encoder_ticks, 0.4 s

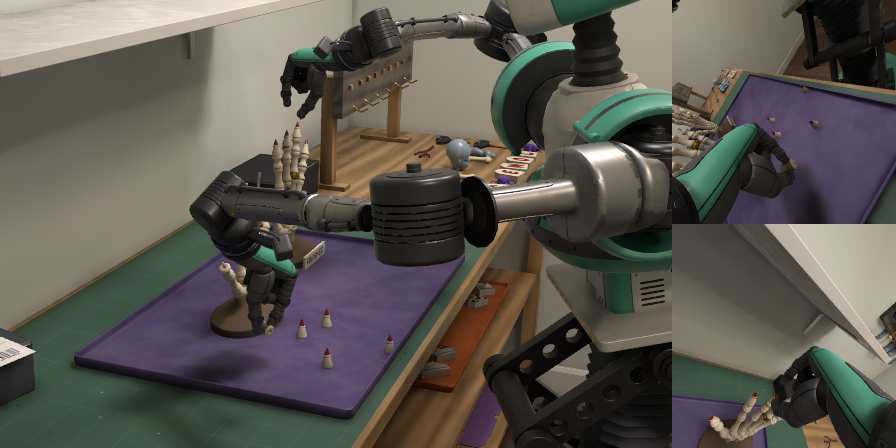R joints 20 104 7 136 51 -92 90, 458 -398 303, 27 -28 -92, 64 -66 39, 11, tips 15 29 124, 15 65 125, 6 44 74, -10 40 66, -21 39 60. L joints 98 23 -99 76 125 -70 -94, 504 -5 71, 15 -6 -99, 70 71 6, 0, tips 15 -36 124, 16 -59 126, 7 -44 64, -10 -42 57, -22 -41 52. Torso joints 194. Base. Camera 489 1299 644, -6 -95 -31, -100 5 3
2273,3228,2129,3599,2630,997,3072,11,15,29,124,15,65,125,6,44,74,-10,40,66,-21,39,60,3167,2314,918,2918,3466,1253,980,0,15,-36,124,16,-59,126,7,-44,64,-10,-42,57,-22,-41,52,194,0,0,2048

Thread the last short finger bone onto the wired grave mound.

2272,3228,2129,3600,2629,998,3073,11,15,28,124,15,65,125,6,44,74,-10,40,65,-21,39,60,3248,2328,920,3104,3340,1486,1158,0,17,-45,121,17,-51,123,7,-45,64,-10,-43,56,-21,-41,51,195,0,0,2048
